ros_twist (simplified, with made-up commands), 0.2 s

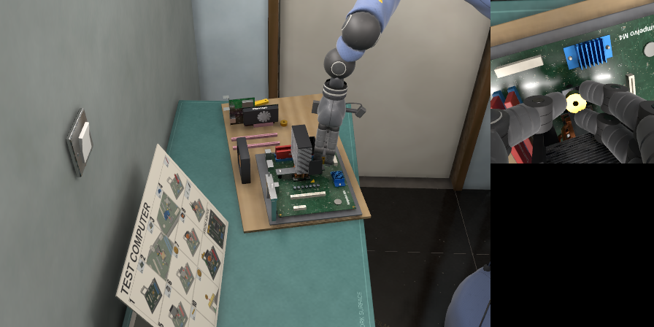R 756 1 883, 9 19 -98, 9 98 19, 9, tips 0 -17 176, 15 16 178, -15 14 178. Base. Camera 830 1217 1939, 8 -74 -67, -100 -9 -3

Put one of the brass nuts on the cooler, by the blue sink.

twist: {linear: {x: 0.013, y: 0.000, z: -0.016}, angular: {x: 0.00, y: 0.00, z: 0.00}}
gripper: {position: 0.000}
thumb: {thumb_x: 0.000, thumb_y: 0.000, thumb_z: 0.000}
index: {index_x: 0.000, index_y: 0.000, index_z: 0.000}
middle: {middle_x: 0.000, middle_y: 0.000, middle_z: 0.000}
cmd_vel: {linear: {x: 0.000, y: 0.000}, angular: {z: 0.00}}
